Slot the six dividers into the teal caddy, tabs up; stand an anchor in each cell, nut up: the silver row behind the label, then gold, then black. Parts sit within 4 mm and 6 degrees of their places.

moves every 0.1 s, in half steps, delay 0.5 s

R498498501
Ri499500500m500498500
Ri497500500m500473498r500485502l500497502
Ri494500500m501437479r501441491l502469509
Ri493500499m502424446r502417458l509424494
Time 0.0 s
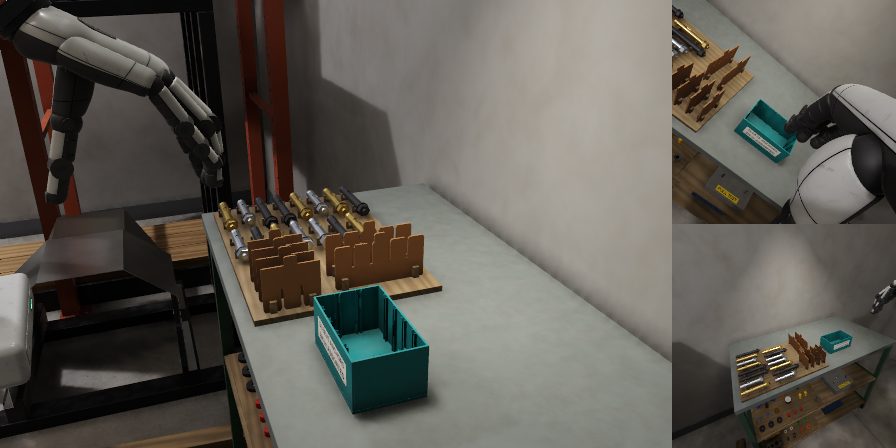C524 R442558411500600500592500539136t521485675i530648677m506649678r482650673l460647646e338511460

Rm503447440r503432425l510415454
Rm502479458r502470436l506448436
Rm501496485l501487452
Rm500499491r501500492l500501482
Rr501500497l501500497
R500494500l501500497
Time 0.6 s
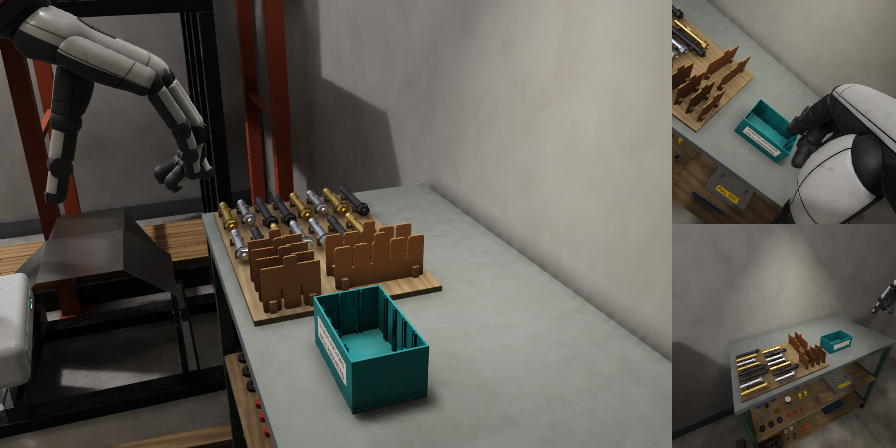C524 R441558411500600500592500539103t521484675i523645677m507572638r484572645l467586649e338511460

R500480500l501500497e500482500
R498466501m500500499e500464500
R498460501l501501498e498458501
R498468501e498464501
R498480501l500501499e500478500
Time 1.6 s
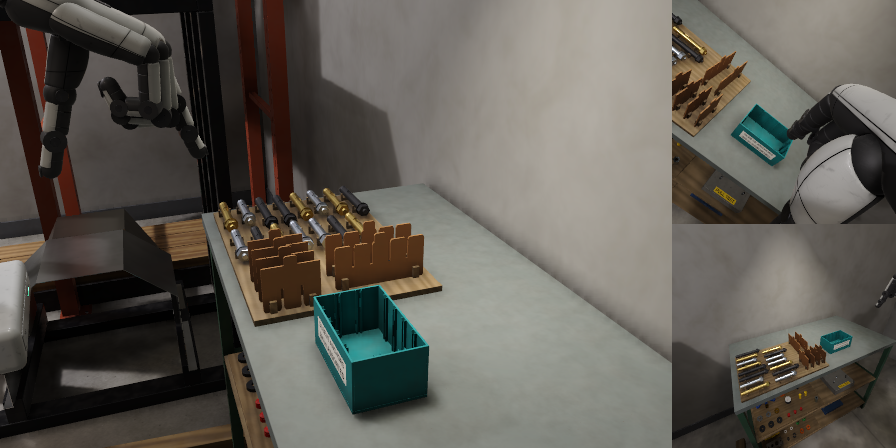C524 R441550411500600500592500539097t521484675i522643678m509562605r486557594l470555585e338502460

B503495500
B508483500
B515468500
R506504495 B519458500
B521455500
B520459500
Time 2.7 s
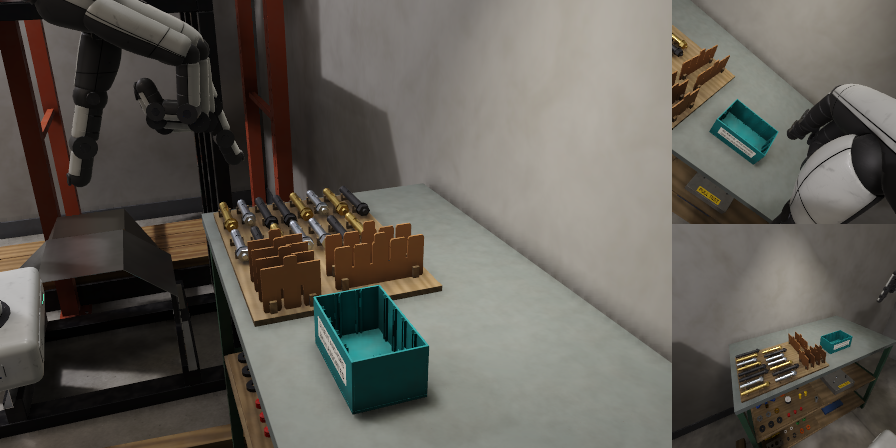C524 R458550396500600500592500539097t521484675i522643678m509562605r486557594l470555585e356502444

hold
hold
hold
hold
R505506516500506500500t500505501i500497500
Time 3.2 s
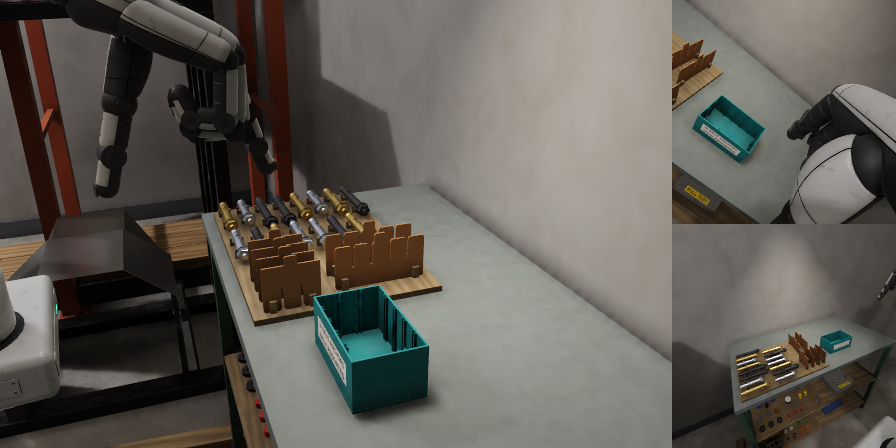C524 R463549392500600500592500540097t521484675i522643678m509562605r486557594l470555585e359502441

R513514536500514500500t500510501i500491500
R522522559499524498500t500514501i500492499
R529528577497532497500t500513500i500494498
R533534589497538497500t500512500i500493499
R536534589497538497500t500513500i500488500
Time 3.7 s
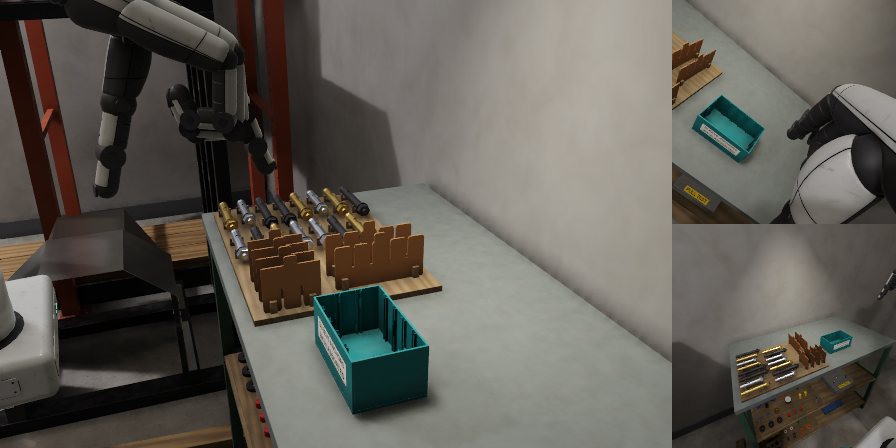C524 R464550392500600500592500539097t521484675i522643678m509562605r486557594l470555585e359502441

R534532586499536496500t500513500i500486500
R531528580498532494500t500512500i500487500
R530530579498532494500t500510500i500487500
R530530579499532496500t500510500i500488500
R530530579499530496500t500510500i500488500
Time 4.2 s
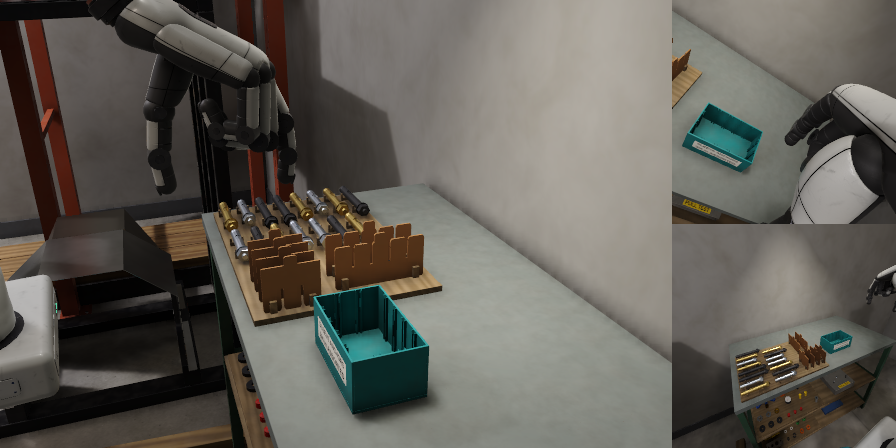C524 R471558410499600500599501512069t522505676i522628678m509562605r486557594l470555585e348502449

R532530577499530496500t500509500i500489500
R530534579500532497500t500509500i500496500
R533536582500534497500t500509500i500496500
R536536589499536498500t500504499i500494499r500501499l500500499
R540540597499540498500t500499500i499500500r499500500
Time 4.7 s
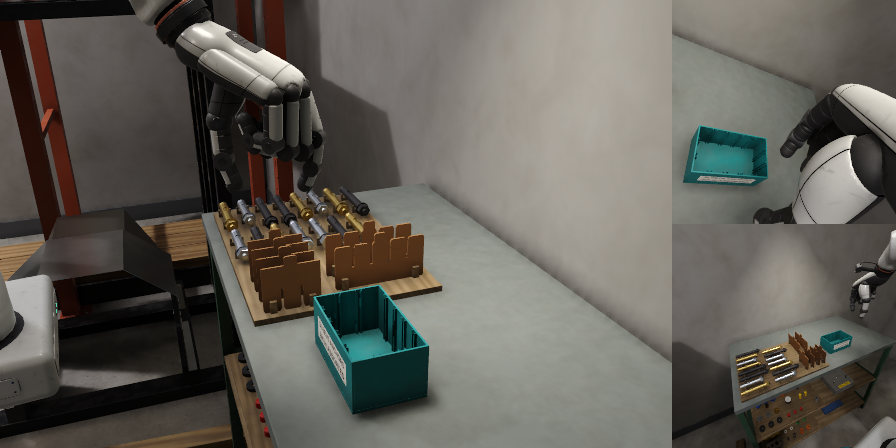C524 R480567431501600498598499480040t522523677i522606678m509562605r486557594l470555585e345502447

R543544604499544498500t500499500i499500500
R543548607499546498500t501514497i501488497m500500498r500500498l501500498
R543546604500546497500t500502500i500498500m500500501r500501500l501500500
R542544600502542499500t500506499i500495499m500500499r500501500
R540542594500540500500t499495502i499506502m500500501r500500502
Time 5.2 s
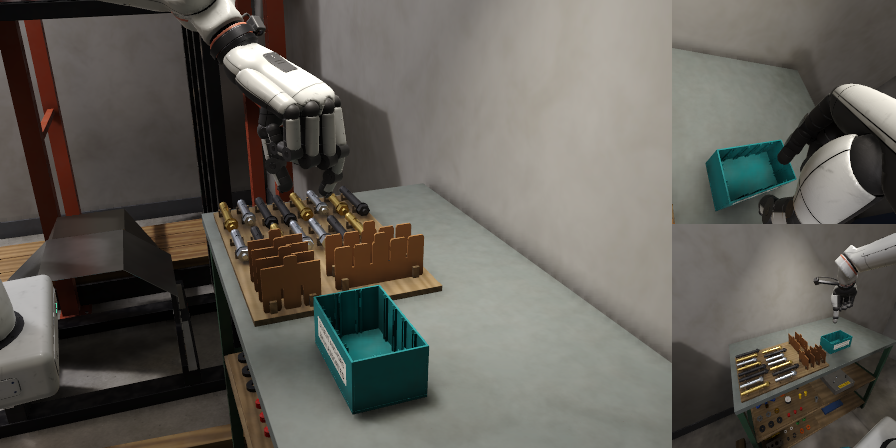C524 R490576454502600496586496449023t522535676i522596678m509562605r486557593l470556585e360502448

R535540588500538500500r500500501
R533538579500536500500
R531536573502532499500
R527540565502528499500
R521540548500522500500
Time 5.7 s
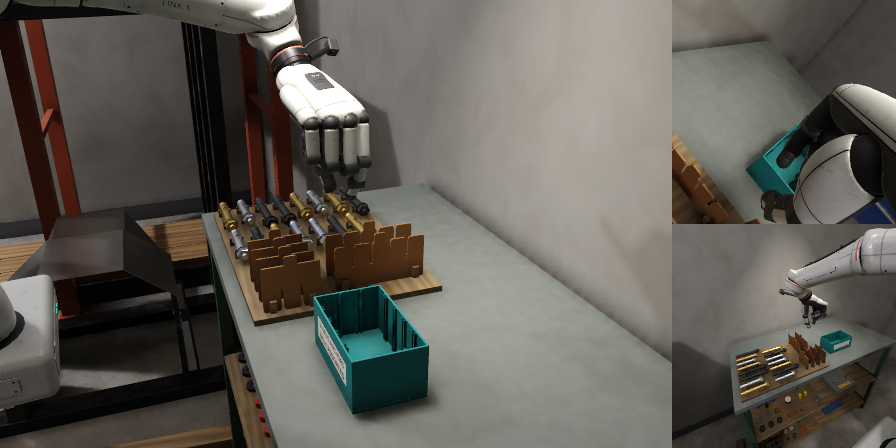C524 R502588483503600494556494417016t522540675i522592677m509562604r486557593l470556584e390512467

R512538524501512502500
R504526505
R499510496
R499500496
hold
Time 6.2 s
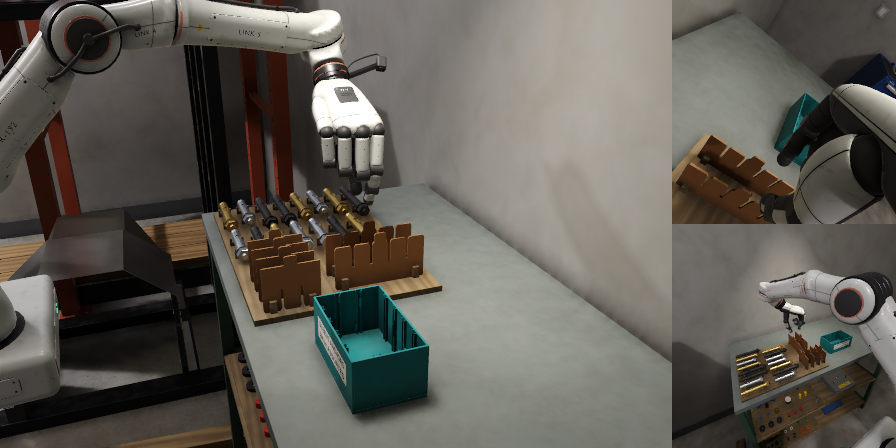C524 R511599504503600492527492404021t521536677i522596678m509562605r486557594l470555584e410534484

hold
hold
hold
R499496496
hold
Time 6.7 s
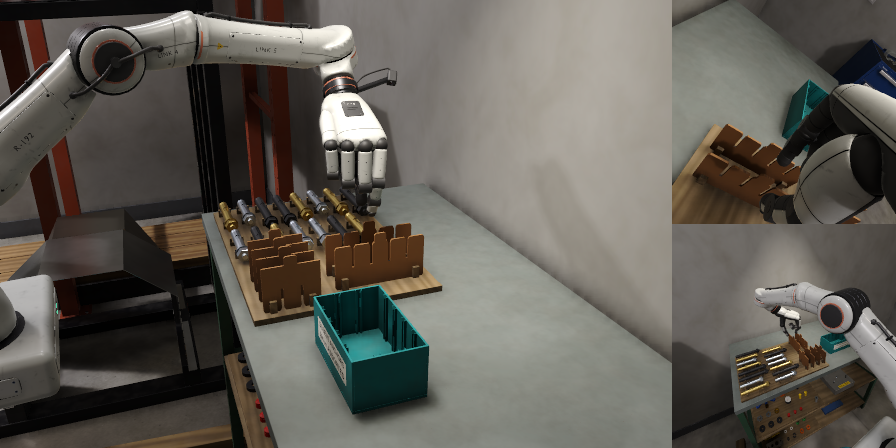C524 R512603506502600493524492403021t521536677i522596678m509562605r486557594l470555584e412536485

R497498497
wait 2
R499506496t500504500i499497500
R499516493t500509500i500492500
R500520490t500513500i501487500
R501520492502500499500t500512500i501487500
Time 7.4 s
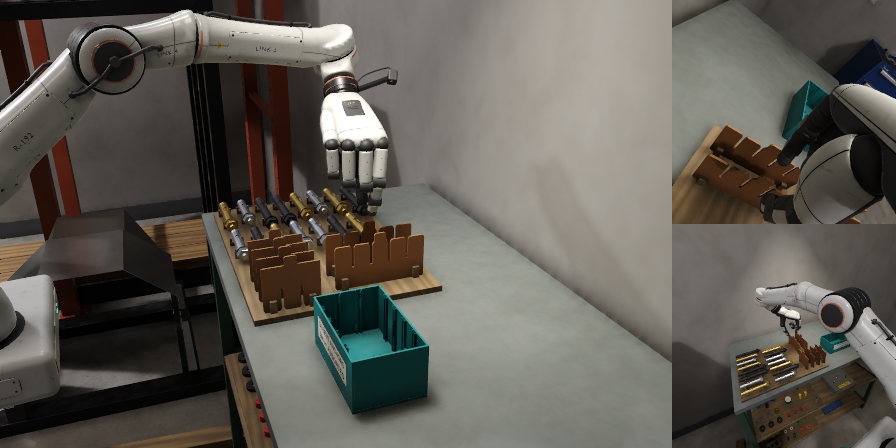C524 R512603505502600493524493403021t521536677i522596678m509562605r486557594l470555584e412536485

R501518492t500503499i500496499r500500499
R501518492t501508497i501491497m500500497r500500497l500500498
R499518493502502499500t500500499i500499500m500500501r500500501l500500501
R499516493t500504499i500495499m500500499r500500499l500500499
R501508494t500507499i501492498m500500496r500501496l500501497
R500500497t501512497i502488496r500500496l501501496
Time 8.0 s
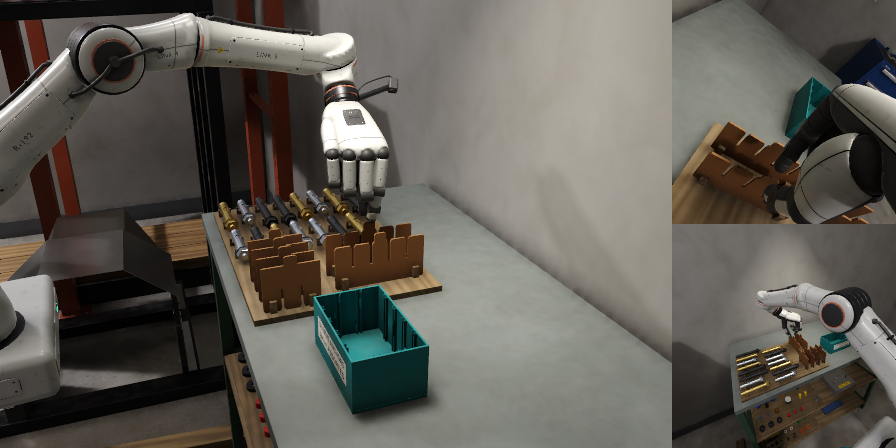C524 R513608504502600493524493403001t521550677i523583679m509561605r486557594l470555584e412535484

Rm500500495r500500496l501501496
Rt501510497i502490497m500500496r500500496l501501497
Rm500500496r500501496l501501497
Rt501510497m500500496r500501496l500501497
Rt501511496i501490496m500500496r500501496l500501497
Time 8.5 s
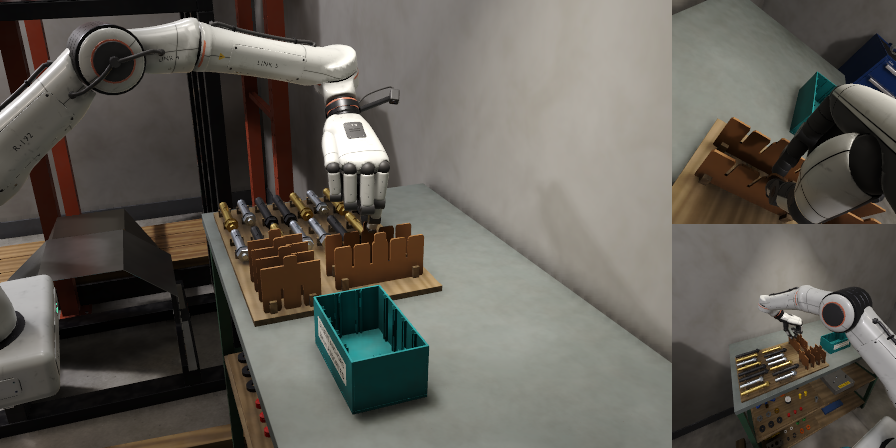C524 R513612503502600494523493403000t522555675i523576676m509562601r486558590l470556582e412536484

Rm500500496r499501496l500501497
Rm500500496r499501497l500501497
hold
R499496498i502490496m500501497r500502498l500501498
R499484498
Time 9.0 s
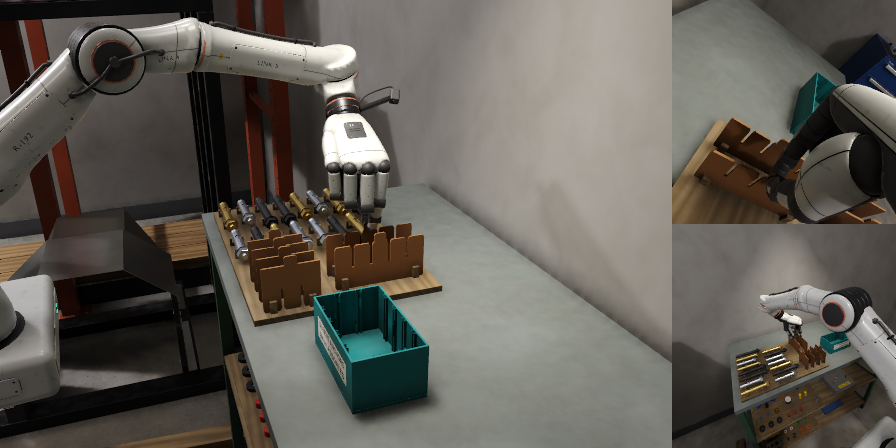C524 R513612503502600494523493403000t522556675i524575677m509562595r486558584l470558576e412536484

R499468498
R497450497
R497438497
R499422496500498500500
R499412493498496501500
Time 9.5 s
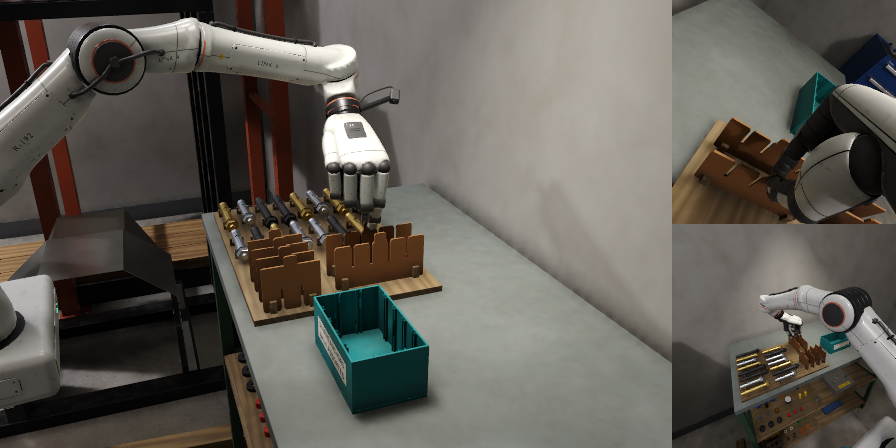C524 R513612503502600494523493403000t522556675i524575677m509563590r486560580l469560573e412536484

R498420476498486501500
R499440454500472500500
R499464432500460500500
R498486424500454500500
R496498419502448499500
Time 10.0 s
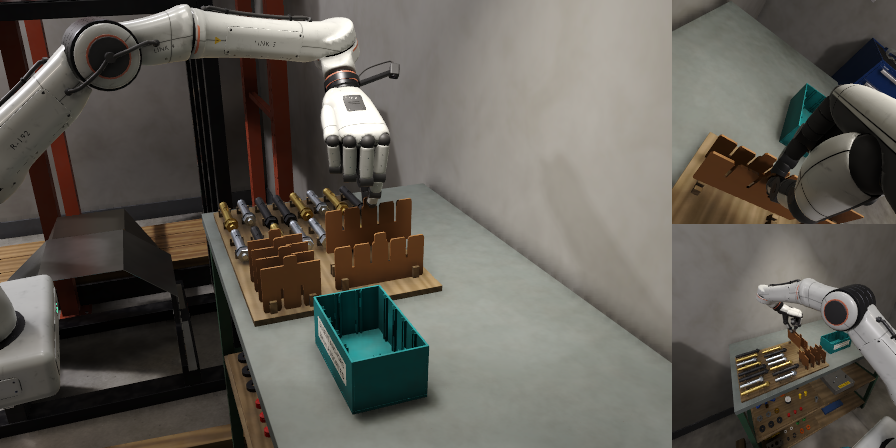C524 R513595502503600494524493403000t522556675i524575677m509563589r486560580l469560572e410533483

R496502416502446499500
R495502414503446497500
R495504411503446497500
R495504411502446496500
R496504413500446497500
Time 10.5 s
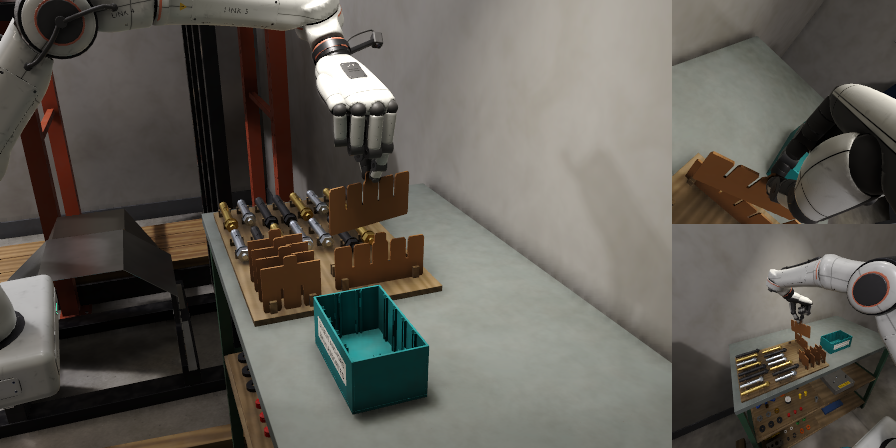C524 R513585487503600494555493417000t522556675i524575677m509563589r486560580l469560572e395515467

R497502420500452497500
R497500433503460497500
R496502438503464497500
R499500442500466497500
R497502443500468497500
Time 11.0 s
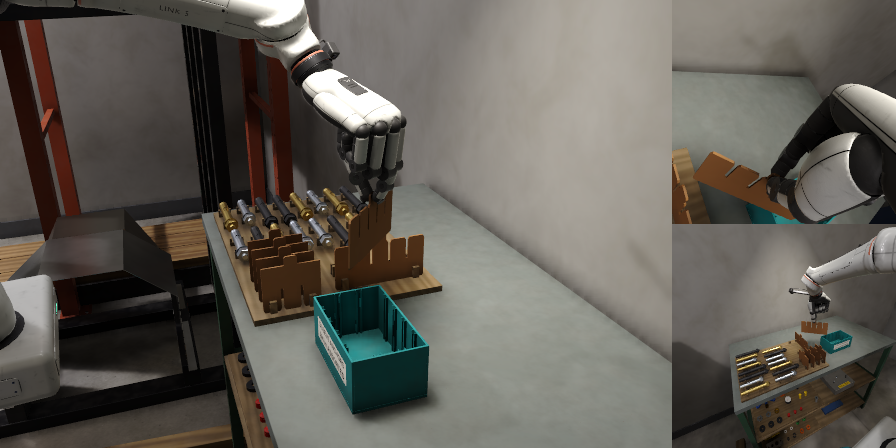C524 R513586464505600497590494456000t522556675i524575677m509563589r486560580l469560572e378505452

R499502444502470499500
R499504444502468499500
R500508446502468499500
R497512448502470499500
R498516466502480499500
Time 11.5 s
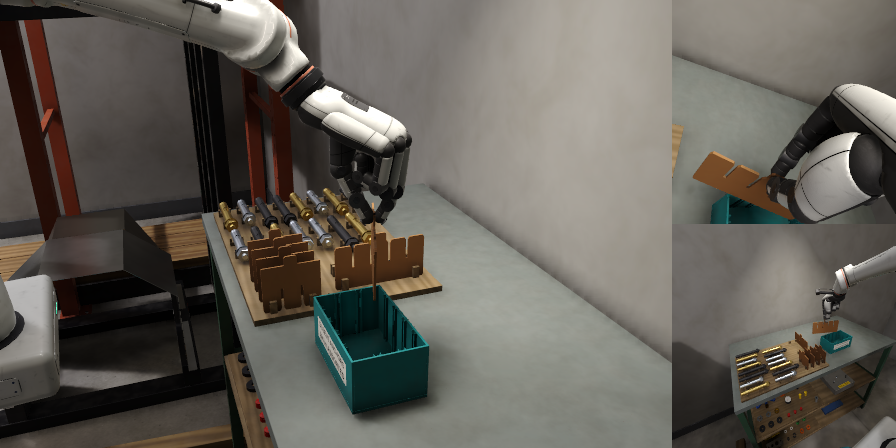C524 R512587447506600499600494492000t522556675i524575677m509563589r486560580l469560572e374504446

R497520484500490500500
R499514496
hold
R497498500
hold
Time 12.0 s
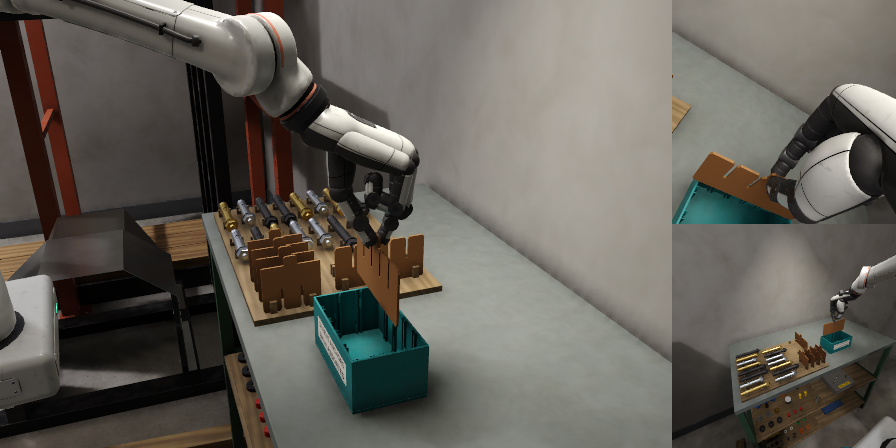C524 R512589434507600501597493522000t522556675i524575677m509563589r486560580l469560572e379506441

hold
Rt502511497m500501500r499501499
R497498503
R498498504
hold
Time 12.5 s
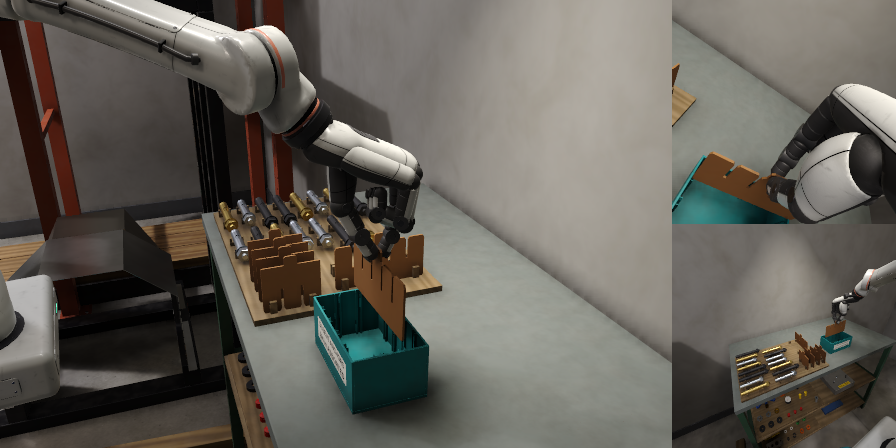C524 R512592432507600502597493524000t522556675i524575677m509563589r486560580l469560572e380506440

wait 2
R497508497502502499500
R498516494502506499500
R499520496
R499520498
R497524500
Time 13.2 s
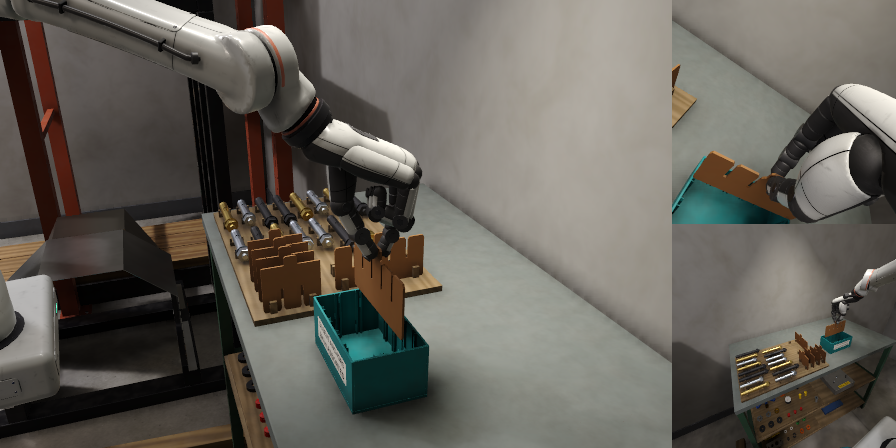C524 R512592433507600501597493524000t522556675i524575677m509564589r485561579l469560572e380506441

R497528500
R498538501
R498548501
R496554501
R497548500
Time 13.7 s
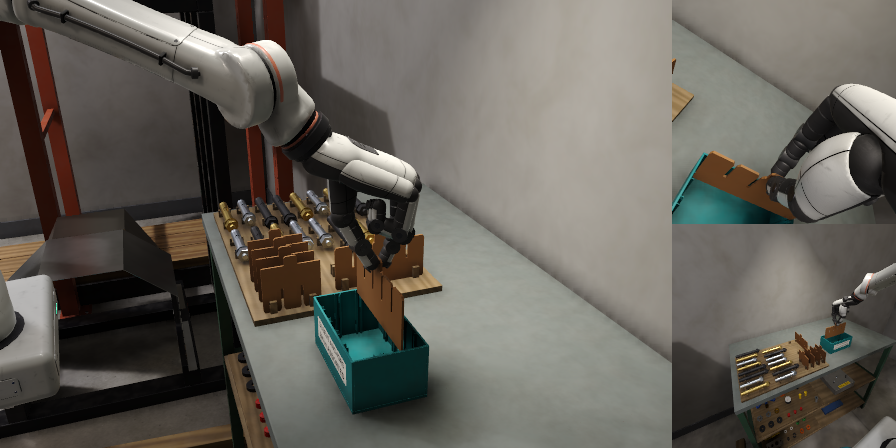C524 R512597432507600502597493521000t522556675i524575677m509564589r485561579l469560572e381506440

R497538500
R497526500
R497512500
hold
hold
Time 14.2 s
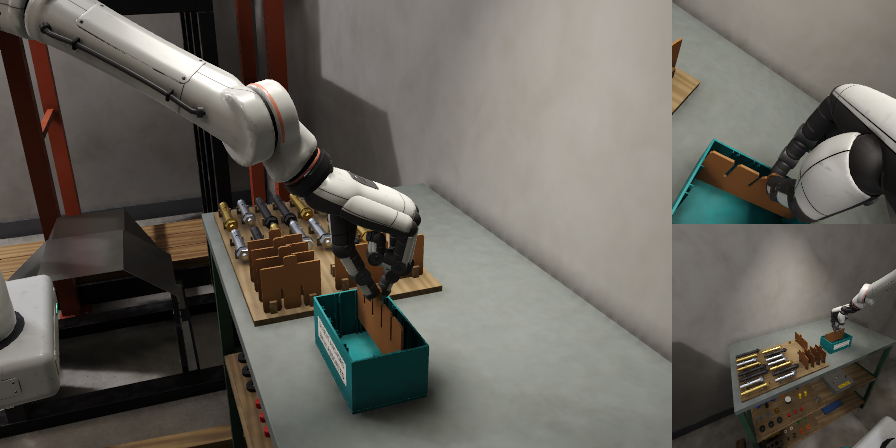C524 R512610432507600502597493522000t522556675i524575677m509564589r485561579l469560572e385508439

Rt501506498i500495498
Rt500499500i500499500
Ri500501500
Rt500498500i500501500
Rt500498500i500502500
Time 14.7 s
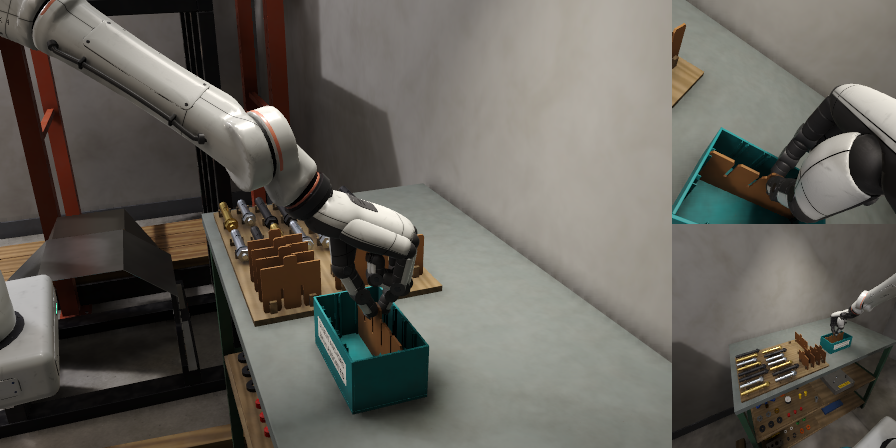C524 R513614432508600502597492521000t522556675i523576677m509564589r485561579l469560572e386509439

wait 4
Rr501500500l499500500
Rt500499500i499502500m500500503r501499502l499499502
Rt500498501i499504501m500498509r501495505l501496504
Rt500497501i499504501m500499506r500497509l502495506
Rm500497507r499499505l501499505
R498488501i500502500m500498506r499500503l501500504
R498470501i500501500r500500503
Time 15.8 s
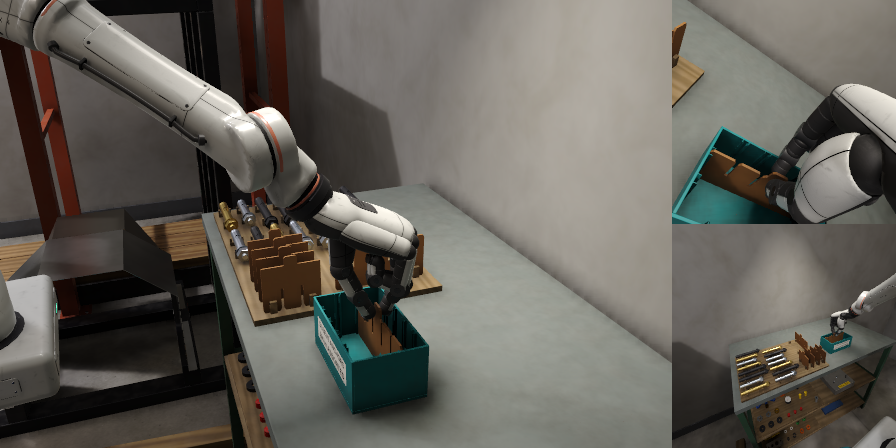C524 R512615432507600502597492522000t522553676i524578677m509564589r486561579l468560572e386509439

R498454507500502500500t500494500i499506500m500500503l501500502
R498446517500504500500t500488500i499511500m499501503r500500503l501500502
R500458526500512500500t500487500i499512500r500500503l500500502
R501478533500520500500t500492500m500501502r500500503l500500503
R501496536498524501500r500500503
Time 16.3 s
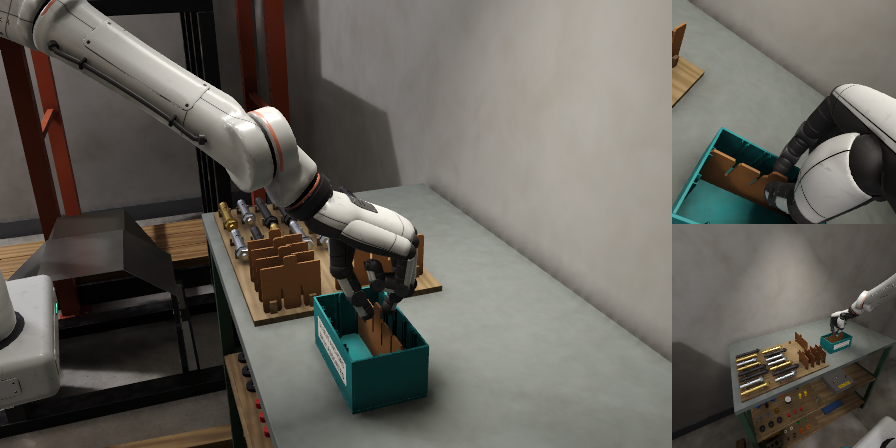C524 R513613432507600502597492522000t522550676i523583678m509560601r486557587l469556579e385508439

R502496537500526500500l501500502
R500496538500526500500
R499498537500526500500
R502498537499526498500
R501498536499526498500
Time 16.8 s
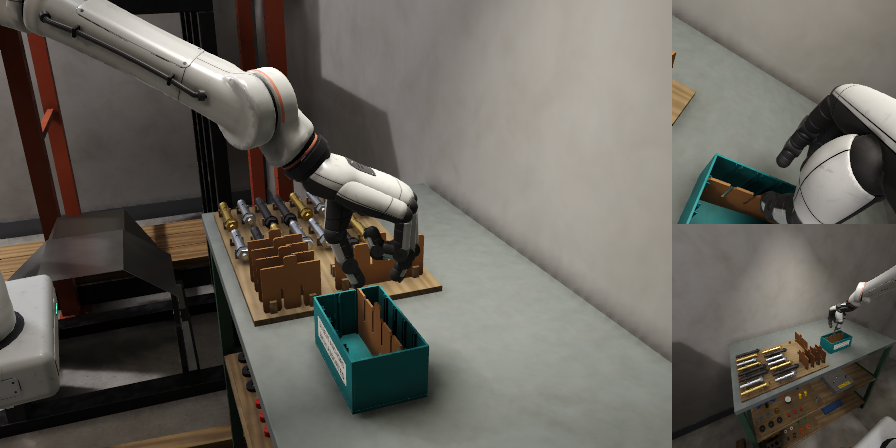C524 R513604438507600501599493510021t521537676i522596678m509562605r486557593l469556583e380506443

R501498536498526501500
R501498543498532501500
R502498550498538501500
R501500556498542501500
R505498566500550500500
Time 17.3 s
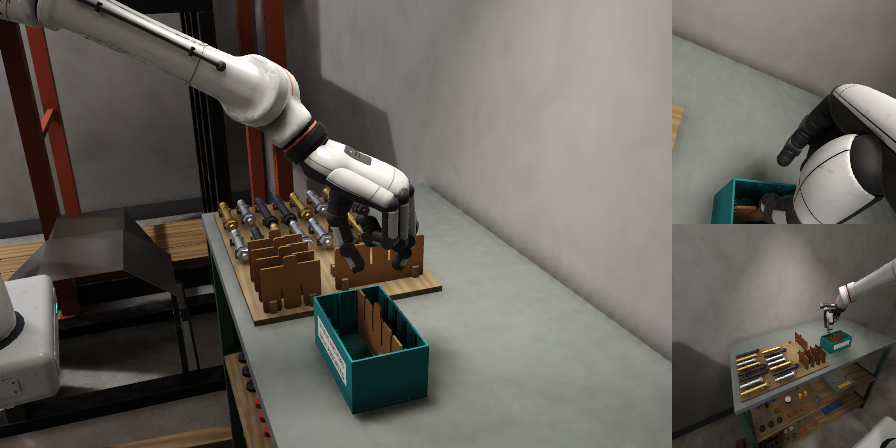C524 R514604448508600500598492485021t521536676i522596678m509562605r486557594l470556584e379506447

R505498573498556501500
R505496576498558501500
R506494577500558503500
R503492577498560504500
R504496574498558504500
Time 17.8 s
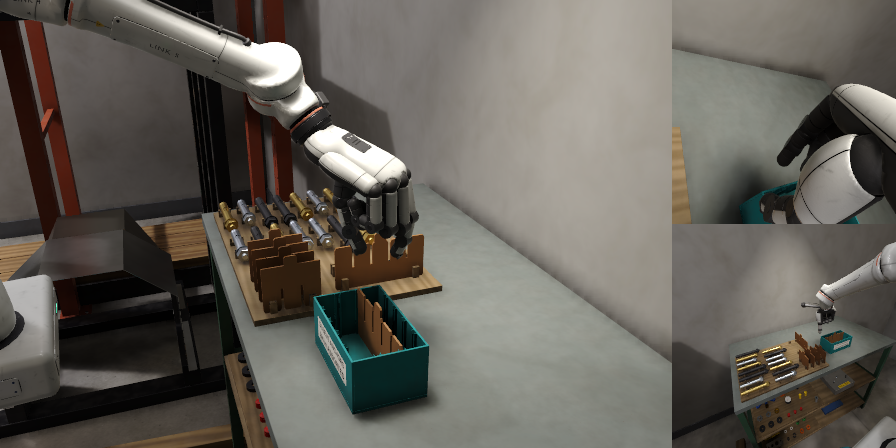C524 R514603461507600497587493451021t521536677i522596678m509562605r486557594l470556584e385508455

R503504567500550503500
R500514554501540504500
R498524532501524504500
R498526510501510502500
hold
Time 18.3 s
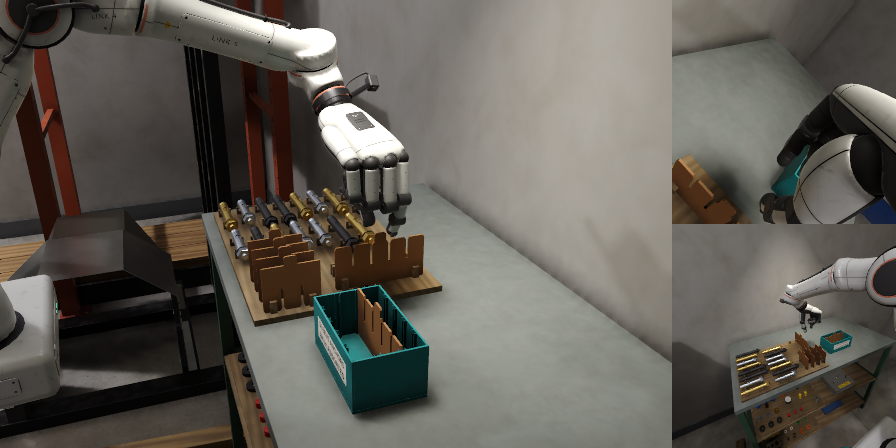C524 R517601481505600493547492412021t521536677i522596678m509562605r486557594l470556584e404522471

R497502500
hold
R499500498
hold
hold
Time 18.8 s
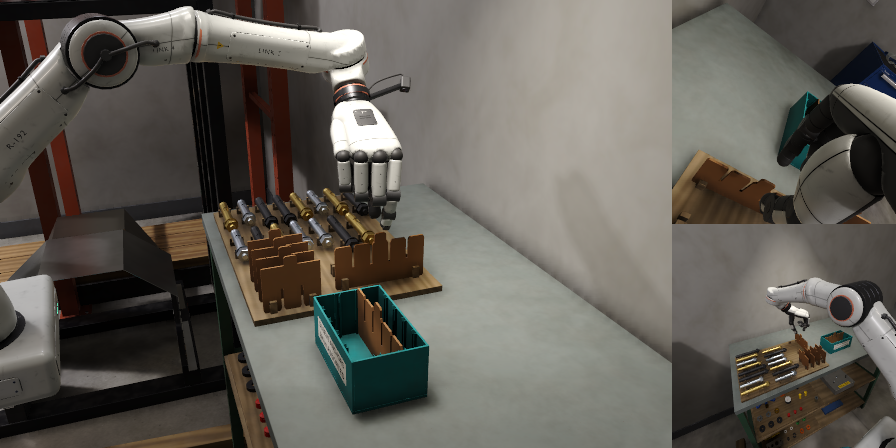C524 R517605491503600492523492403021t521536677i522596678m509562605r486557594l470556584e412533479

R497498497
R499498496
R499498496
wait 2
R497504497t500504500i499496500
R499512496t500510500i500491500
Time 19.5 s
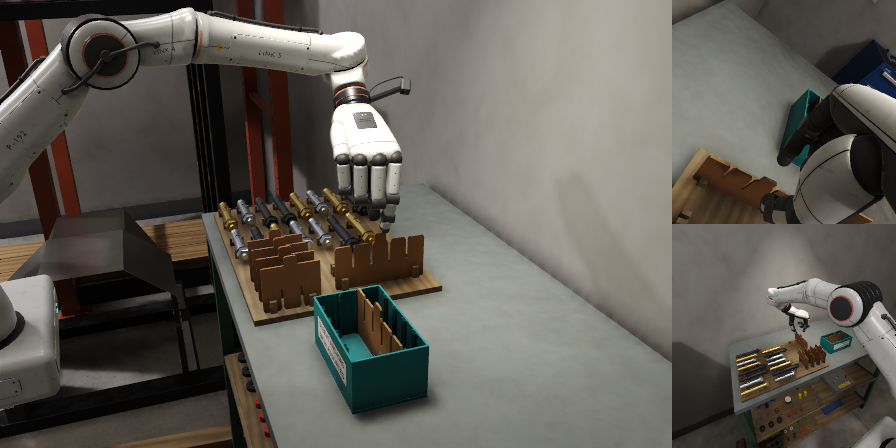C524 R517605491502600493523493403021t521536677i522596678m509562605r486557594l470556584e412533478

R499516496t500512500i501488500
R499516496t500511500i501488500
R499514496501500502500t500501499i500497499
R499514496t500506498i501493498m500500498r500500498l500500498
R499514496t500503500i500498500m499500500r499500500l500499500
R499512496t500501501l500500501
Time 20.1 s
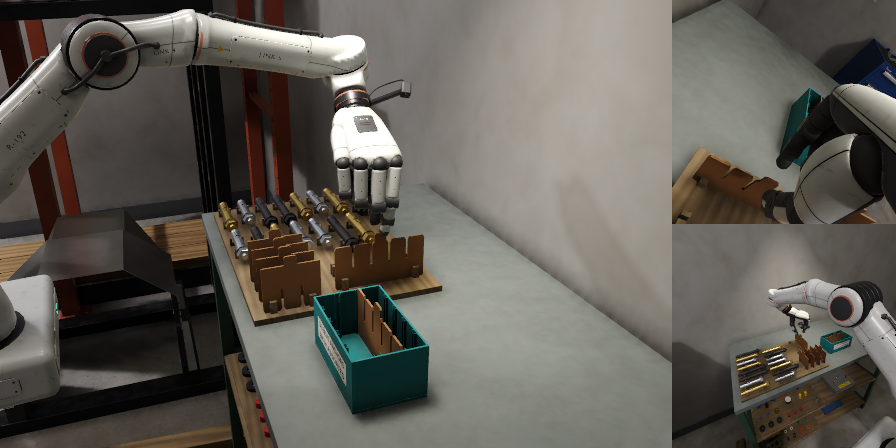C524 R517608491502600493523493403009t521545677i522588678m509562605r486557594l470556584e413533478

R499506496t500501501m500500501r500500501
R497502497t500503499i500496499r500500499l500500499
Rt500501500i500500501r501500500l501500500
Rt500503499i500497499m500500499r500500499l501500499
Rt500499501i500499500m500500501r500500501l500500501
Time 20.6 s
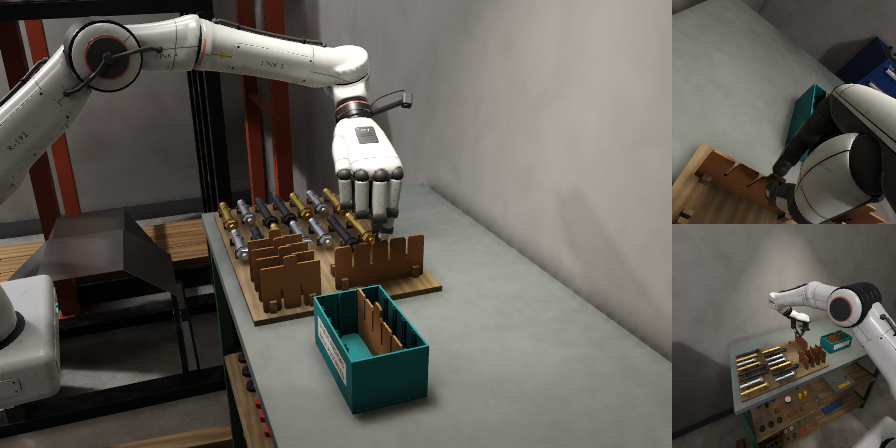C524 R517612490501600493523493403000t521552676i523580678m508562605r485557594l470555584e413534478

Rt500503501i501495500m500500501
Ri500497501
Rt500505500i501496500
Rt500504498i501495498m500500499r500500499l501500499
Rt501509496i502490496m500500496r500500496l501501497
Rt501515495i502485494m500499495l501501496
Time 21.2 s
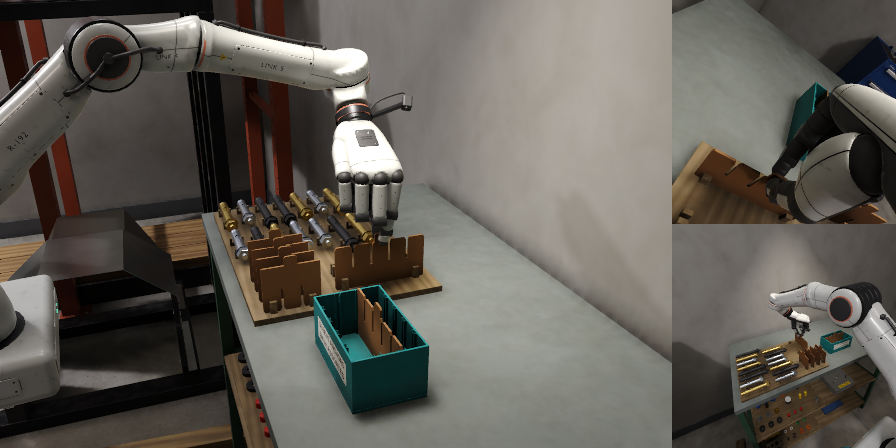C524 R517612490501600493523493403000t521554676i523578678m509562605r486557594l470555584e413533478

Rt501515495m500500495r500500496l501501496
Rm500500495r500500496l501501496
Rm500500496r500500496
Rm500500496r500501496l500501497
Rm500500496r500501496l500501497
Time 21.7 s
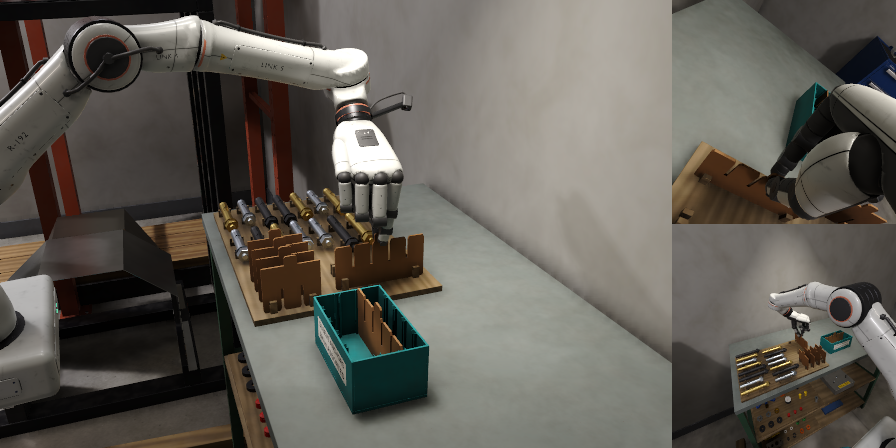C524 R517612490501600493523493403000t522556676i524575678m509562603r486557592l470556583e413533478

R499494498m500500496r500501496l500501497
R499480498m500500496r500501496l500501497
R499464498m500501496l500501497
R499446498r499502498
R499430498500498500500m500502498r499502498
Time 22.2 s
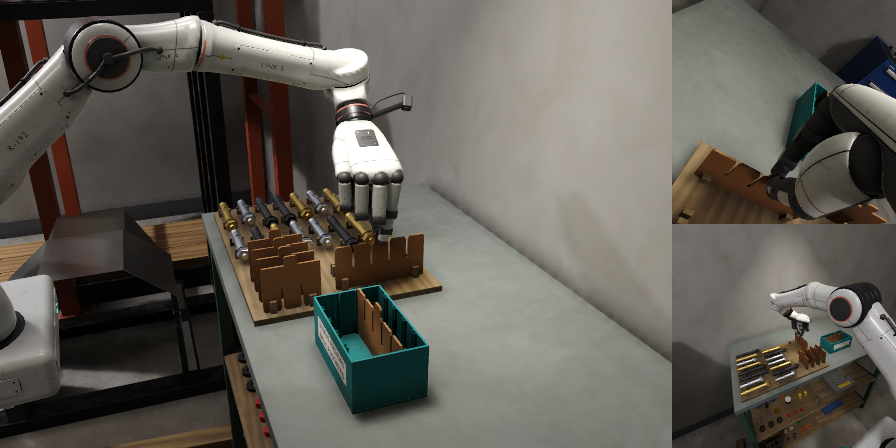C524 R517612490501600493523493403000t521556676i523575678m509562596r486557586l470558577e413533478

R498412494500496500500
R496408485500490500500
R492422465500476500500
R487448443500460500500
R485476430500450500500
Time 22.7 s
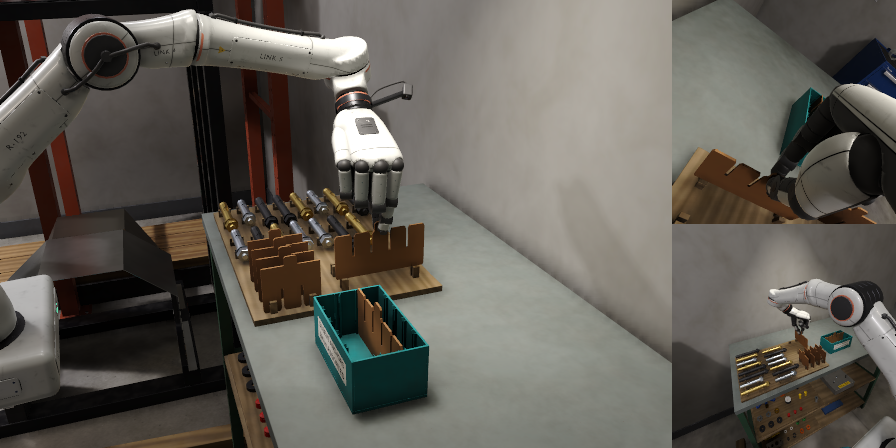C524 R517603490501600493524493403000t521556676i523575678m509563590r486559581l469559573e412532477

R483494429502448499500
R480502428502446499500
R479502424503442497500
R480504418503440497500
R479504417502440496500
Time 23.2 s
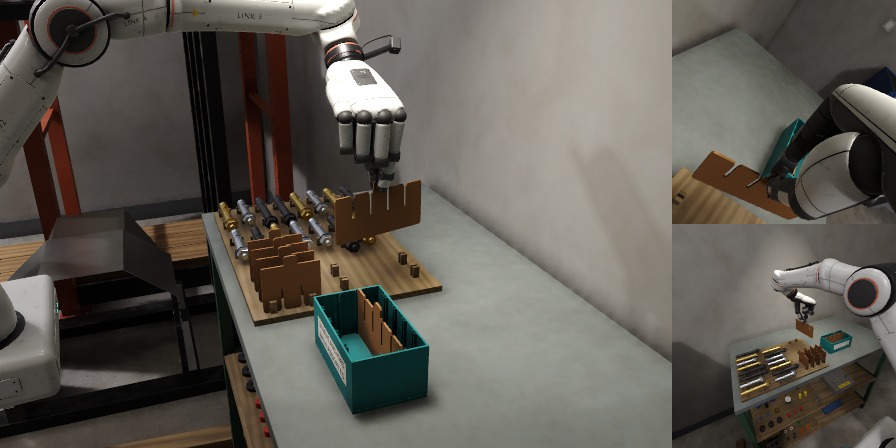C524 R516585481503600493546493411000t520556676i523575678m509564589r486560580l469559573e398517467

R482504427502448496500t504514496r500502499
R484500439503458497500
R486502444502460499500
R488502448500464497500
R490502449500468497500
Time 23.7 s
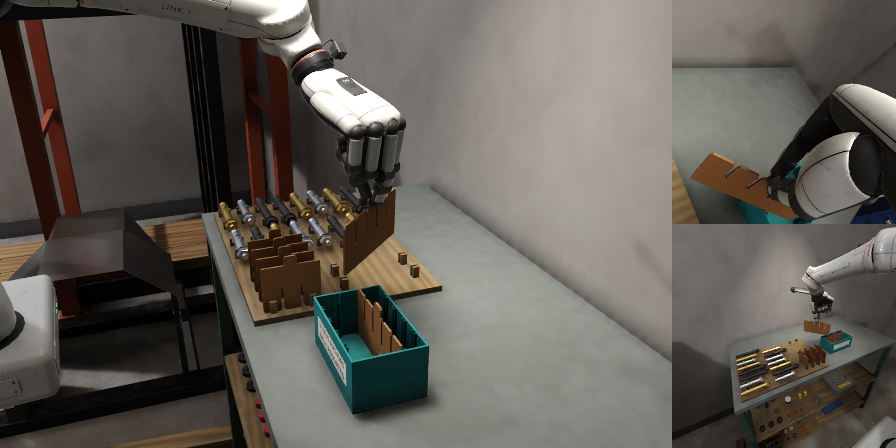C524 R511586460504600496585494448000t520556676i523575678m509564589r486560580l469559573e377505451

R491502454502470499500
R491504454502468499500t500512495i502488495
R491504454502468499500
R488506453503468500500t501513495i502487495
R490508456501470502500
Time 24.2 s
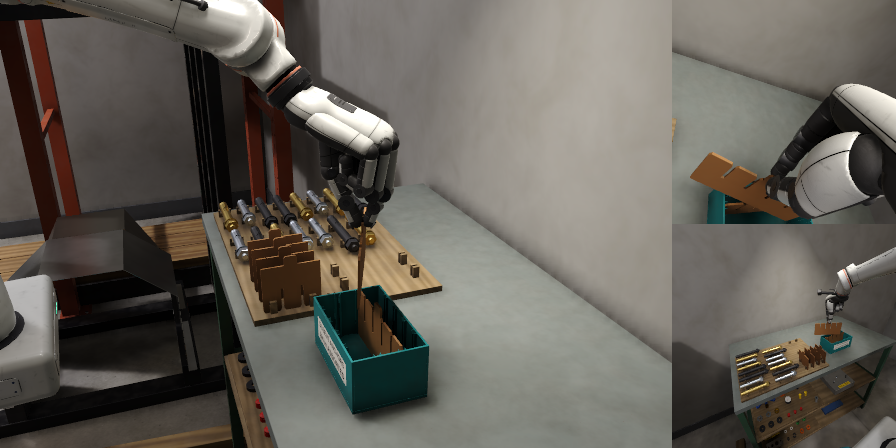C524 R508587445506600499599493486000t522557676i524573678m509564589r486561579l469559572e369503446

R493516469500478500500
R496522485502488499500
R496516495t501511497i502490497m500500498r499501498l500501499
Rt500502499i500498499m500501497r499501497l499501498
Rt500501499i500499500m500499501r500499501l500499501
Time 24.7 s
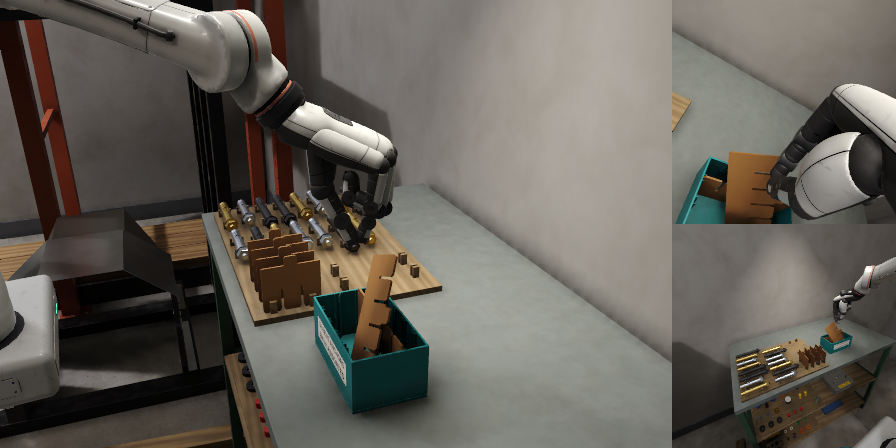C524 R505588433507600501598493517000t521557676i524573677m509564589r486561579l469559572e372504442

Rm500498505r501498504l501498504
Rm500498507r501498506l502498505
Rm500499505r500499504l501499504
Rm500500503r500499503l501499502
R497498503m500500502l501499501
